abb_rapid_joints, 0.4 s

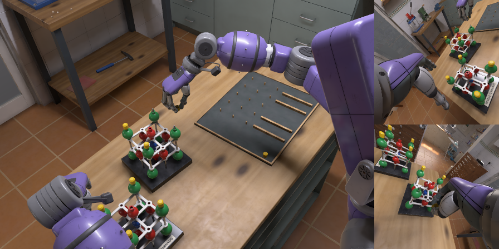R joints 103 57 -70 73 101 -65 -31, 604 -309 206, 2 3 -100, 74 67 4, 7, tips 15 34 124, 24 55 125, 7 58 125, -10 42 56. L joints 102 25 -44 61 75 -86 -24, 645 131 277, 0 0 -100, -62 79 0, 96, tips 15 12 123, 21 -106 124, 4 -106 125, -13 -107 122. Torso joints 459. Base. Camera 246 419 978, 28 -63 -73, -93 -35 -6
T_ROB_R: MoveAbsJ [103.2,56.7,-70.3,72.6,100.9,-65.2,-30.5], vmax, fine, tool0;
T_ROB_R: g_MoveTo 7.1;
T_ROB_R: Set_thumb [15.5,34.1,123.9];
T_ROB_R: Set_index [24.1,54.8,125.4];
T_ROB_R: Set_middle [6.7,57.6,125.4];
T_ROB_R: Set_ring [-9.9,42.5,55.8];
T_ROB_L: MoveAbsJ [102.3,24.9,-44.3,61.5,74.7,-86.0,-24.0], vmax, fine, tool0;
T_ROB_L: g_MoveTo 96.0;
T_ROB_L: Set_thumb [15.1,12.0,123.1];
T_ROB_L: Set_index [21.1,-105.7,124.2];
T_ROB_L: Set_middle [4.0,-106.2,125.3];
T_ROB_L: Set_ring [-12.5,-106.9,121.5];
Set_torso [459.0];
Set_base [0.0,0.0,0.0];

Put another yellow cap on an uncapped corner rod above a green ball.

T_ROB_R: MoveAbsJ [108.7,42.2,-70.7,53.0,94.2,-65.6,-26.5], vmax, fine, tool0;
T_ROB_R: g_MoveTo 0.0;
T_ROB_R: Set_thumb [15.9,44.7,120.8];
T_ROB_R: Set_index [22.8,49.6,123.6];
T_ROB_R: Set_middle [6.3,51.7,122.6];
T_ROB_R: Set_ring [-9.9,42.5,55.7];
T_ROB_L: MoveAbsJ [102.2,24.9,-44.3,61.6,74.7,-86.0,-24.0], vmax, fine, tool0;
